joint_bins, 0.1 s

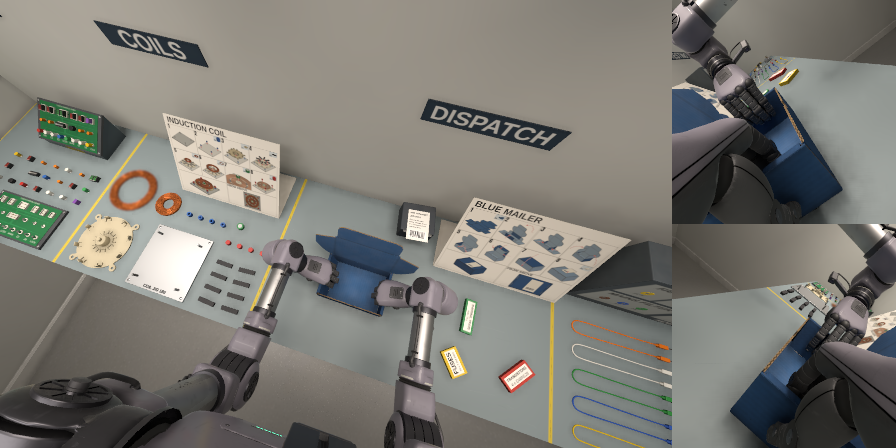R joints -3 -6 89 35 -91 -96, 323 -110 900, -3 8 -100, -9 99 9, 3, tips 15 34 124, 21 53 125, 5 52 125, -11 50 122, -29 52 109. L joints -3 -5 86 42 -85 -96, 334 93 892, 0 -18 -98, 1 98 -18, 18, tips 15 -33 123, 22 -66 125, 5 -67 125, -13 -67 121, -32 -66 109. Torso joints 701. Base. Camera 214 16 1788, 35 10 -93, 28 -96 0

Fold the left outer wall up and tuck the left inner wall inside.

128 128 128 128 128 128 0 128 128 128 128 128 128 128 128 128 128 128 128 128 128 128 129 131 125 137 128 126 9 128 128 128 128 128 128 128 128 128 128 128 128 128 128 128 128 128 128 128
